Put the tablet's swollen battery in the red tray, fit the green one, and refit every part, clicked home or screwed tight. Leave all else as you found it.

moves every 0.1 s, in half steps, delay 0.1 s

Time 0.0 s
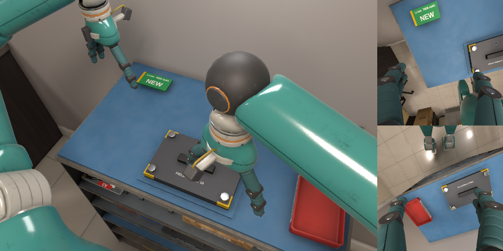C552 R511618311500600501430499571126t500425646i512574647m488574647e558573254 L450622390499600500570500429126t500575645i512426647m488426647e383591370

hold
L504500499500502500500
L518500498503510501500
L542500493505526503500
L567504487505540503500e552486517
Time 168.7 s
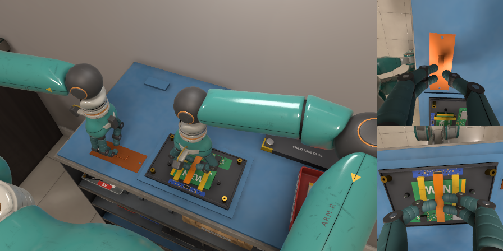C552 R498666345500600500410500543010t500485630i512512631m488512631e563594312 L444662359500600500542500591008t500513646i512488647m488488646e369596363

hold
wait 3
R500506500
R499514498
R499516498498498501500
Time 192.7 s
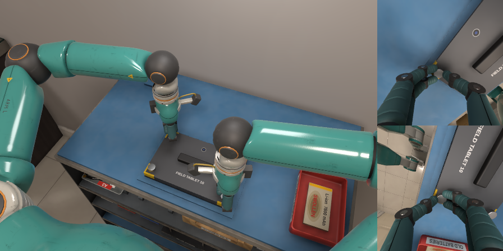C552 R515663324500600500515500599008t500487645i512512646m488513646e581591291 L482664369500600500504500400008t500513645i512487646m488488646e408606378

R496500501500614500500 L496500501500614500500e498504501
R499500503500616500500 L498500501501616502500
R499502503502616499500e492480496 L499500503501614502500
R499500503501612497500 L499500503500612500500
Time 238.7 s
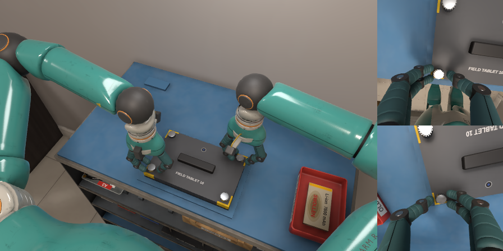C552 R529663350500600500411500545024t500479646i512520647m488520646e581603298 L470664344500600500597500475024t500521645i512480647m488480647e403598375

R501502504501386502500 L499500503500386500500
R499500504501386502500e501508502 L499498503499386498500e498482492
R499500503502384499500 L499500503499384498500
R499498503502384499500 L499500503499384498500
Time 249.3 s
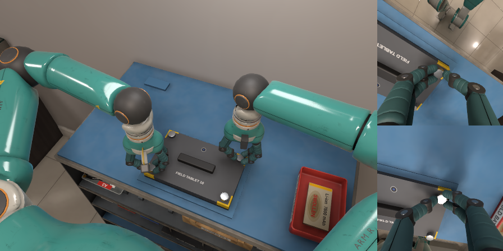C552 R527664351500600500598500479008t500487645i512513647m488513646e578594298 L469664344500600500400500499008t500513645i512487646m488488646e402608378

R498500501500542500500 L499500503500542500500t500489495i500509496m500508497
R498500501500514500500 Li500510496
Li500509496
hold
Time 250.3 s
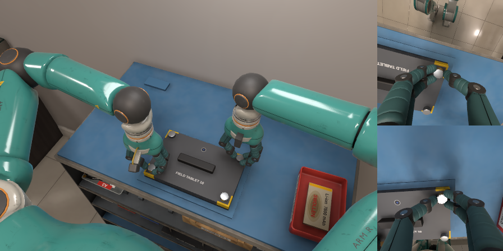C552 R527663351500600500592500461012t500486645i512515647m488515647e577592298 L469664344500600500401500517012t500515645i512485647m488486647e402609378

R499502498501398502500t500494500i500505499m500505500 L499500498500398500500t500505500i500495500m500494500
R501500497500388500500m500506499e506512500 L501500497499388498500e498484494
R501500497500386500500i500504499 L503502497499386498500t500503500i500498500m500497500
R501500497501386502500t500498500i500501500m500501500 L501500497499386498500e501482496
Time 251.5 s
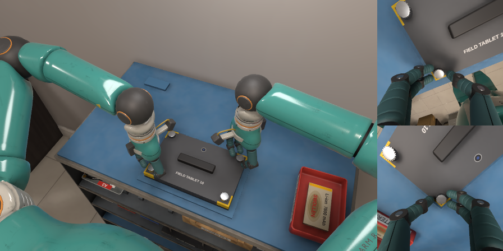C552 R528664350500600500452500588025t500479645i512520646m488521646e580602298 L470664343500600500567500426024t500521645i512480647m488480647e403600376

R503500501500386500500 L501500502500386500500
R501500502501386502500e503510501 L501500504499384498500e498484494
R501500504501386502500 L501500504499386498500m500503499
R499500504502386499500 L501500502499386498500m500505498
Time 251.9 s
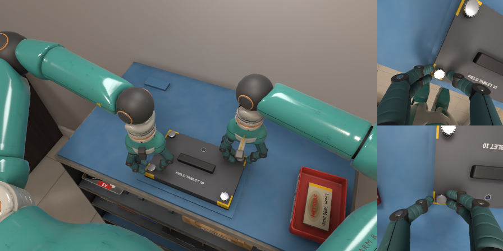C552 R529664351500600500402500519025t500479645i512520646m488521646e581604298 L470664344500600500600500504026t500521645i512480647m488476648e403596375

R499502503502386499500e499508504 L501500502500386500500e499486496
R499500503500386500500 L501500502499386498500m500501500
R500498500500384500500 L500500500499384498500e498482492
R498500501501386502500e501508502 L496500501500384500500i500501500
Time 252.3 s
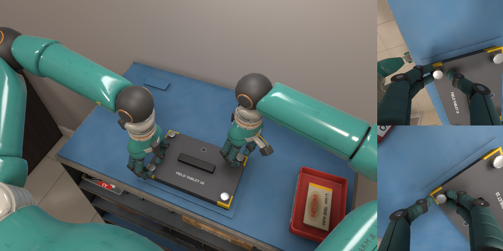C552 R528664351500600500423500437025t500479645i512520646m488521646e581607299 L470664345500600500561500579024t500521645i512480647m488480646e402593374

R496500501501386502500t500502500i500498500m500498500 L497500499499386498500t500498500i500503500m500502500
R496500501500384500500t500504500i500495500m500495500 L497500499499386498500t500495500i500505500m500505500
R498500501502386499500t500504500e499508503 L497500499497388499500i500505500m500505500e498482492
R498500501503402501500t500504500i500495500m500495500 L497500499498400501500t500495500i500505500m500505500
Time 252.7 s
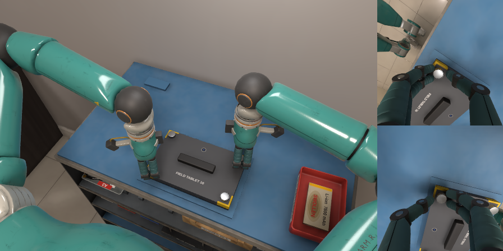C552 R528664351500600500499500400021t500480645i512519646m488519646e581609300 L470664345500600500479500598020t500519645i512482647m488482647e402590373

R497500499500422500500t500504500i500495500m500495500 L497500499500422500500t500495500i500505500m500505500
R499502498500452500500t500504500i500498500m500495500 L500500500500454500500t500495500i500499500m500501500
R500500500500484500500t500504500i500501500m500495500 Lt500497499i500502499m500503499
R501500502500520500500t500503499i500496499m500498499 L501502502500518500500t500485492i500513494m500514494
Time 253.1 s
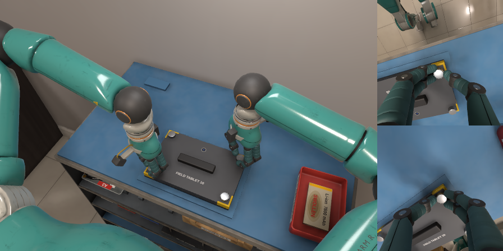C552 R527664351500600500555500417012t500485645i512515647m488514647e581611300 L469664344500600500428500570011t500514646i512486647m488485647e402587371

R501500502500550500500t500515493i500486495m500488495e501492497 L501502502500548500500t500474484i500523489m500524489
R503500501500576500500t500523487i500478490m500481490 L501500502500576500500t500469480i500527486m500527486e499508503
R503500501500596500500i500480491m500481491 L503498501500596500500
R503500501500606500500t500523487i500480491m500481491 L503500501503606501500t500473484i500524489m500523489
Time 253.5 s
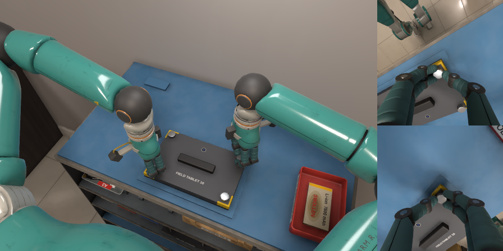C552 R528664351500600500525500403008t500487645i512513646m488512646e581609299 L469665345500600500454500589007t500512644i512487646m488488646e401589372

R502498499497608499500t500525486i500478490m500479490e500490500 L502498499503608501500t500477487i500521491m500519491
R502498499497608499500t500526485i500477489 L502498499500610500500t500479489i500519492m500518492
R501500497500608500500t500529483i500475488m500476488e501486496 L502500499500608500500e501510504
R501498497500610500500t500529482i500475487 L502498499503608501500t500477488i500520491m500519491
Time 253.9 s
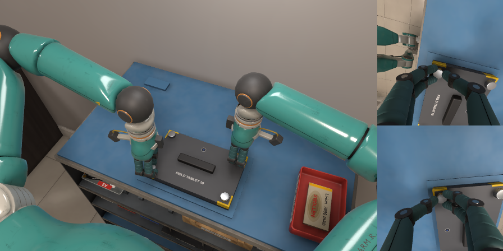C552 R528664351500600500456500410007t500488644i512513646m488511646e581608299 L470665345500600500523500597007t500512644i512487646m488488646e402593374

R501498497500608500500t500530481i500474487m500475487 L501500497503608501500t500474485i500523489m500522489
R501500497500608500500 L501500497500608500500t500478488i500519491m500518492e501512504
R499500498499608498500e501488496 L499500498500608500500
R499498498497608499500 L499500498500608500500m500517492
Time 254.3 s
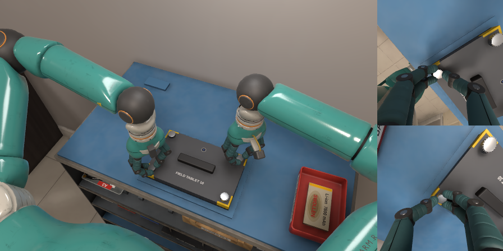C552 R529664351500600500402500482006t500488644i512513646m488511646e581606298 L470665344500600500592500539007t500512644i512487646m488488646e403595375

R497500497498608501500e497488499 L499500498501608502500i500519492
R497500497500608500500 L499500498503608501500
R497500497500608500500e497482497 L497500499502608499500t500475486i500521490m500520491
R496500499500608500500 L497500499500608500500t500473483i500524488m500522489
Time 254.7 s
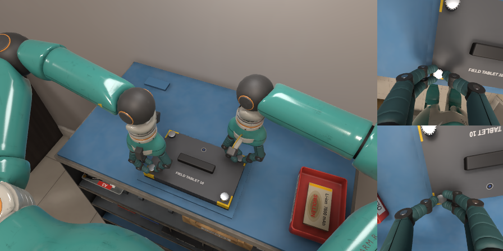C552 R529664350500600500420500560006t500488644i512512646m488511646e581603298 L470665344499600500591501459007t500512644i512487646m488488646e403598376

R496500499499608498500 L497500499500608500500t500470481i500526487m500525488e499512503
R496500499500606500500 L498500501500608500500t500471482i500525487m500524488
R494500500500606500500 L496500501501606502500t500476487i500521490m500519491
R494500502500594500500 L496500501501592502500t500476486m500519491e499510503
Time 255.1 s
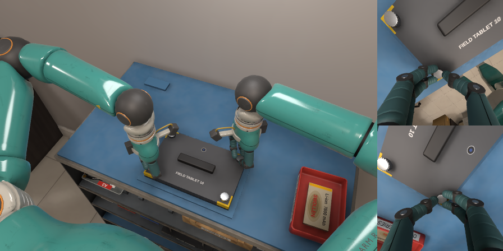C552 R528664350500600500490500599006t500488644i512512646m488511646e580600297 L470665343500600500532500405006t500512644i512488646m488488646e403601377

R496500501498574501500 L498500501500576500500t500473483i500523488m500522489
R496500501500544500500 L499500503500546500500t500470481i500526487m500524488
R496500501500516500500
hold
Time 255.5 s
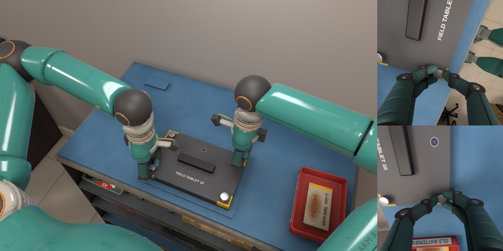C552 R528664350500600500544500590006t500488644i512512646m488511646e580599297 L470665343500600500477500403006t500512644i512488646m488489646e403604377

hold
R496500501500528500500e496488499 L499500503500528500500
R497500503500554500500 L499500503500554500500e496504501
R497500503500556500500 L499500503500556500500
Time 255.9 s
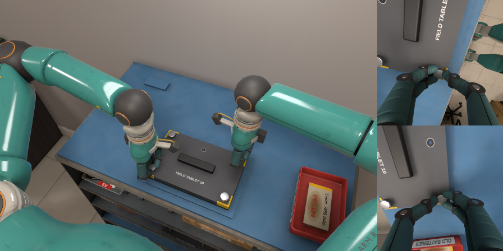C552 R528664350500600500552500585006t500488644i512512646m488511646e579598297 L470665343500600500468500405006t500512644i512488646m488489646e403604377

R497500503500546500500 L499500503500546500500
R498500501500526500500 L499500503500526500500
hold
Rt500528483i500474486m500474486 L500500500501502502500
